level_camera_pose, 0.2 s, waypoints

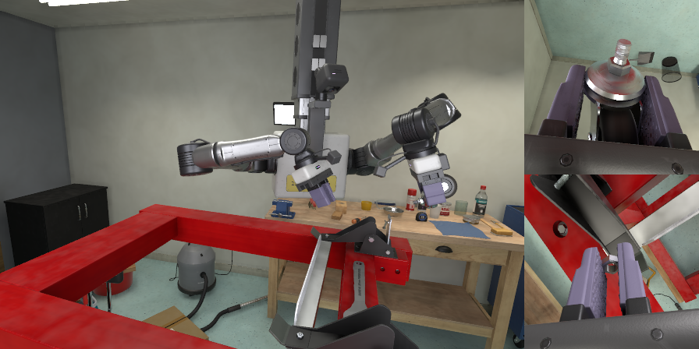R 170 212 733, 46 86 -20, -68 20 -70, 14. L 414 178 673, 34 93 -11, 30 0 95, 44. Base. Camera 1607, 1 20 98, 100 -3 0
R543553433546586480432520430014 L603544418534593489530500595044 B500500500

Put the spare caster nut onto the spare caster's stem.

R543553433546586480432520430000 L601549419534593489530500595034
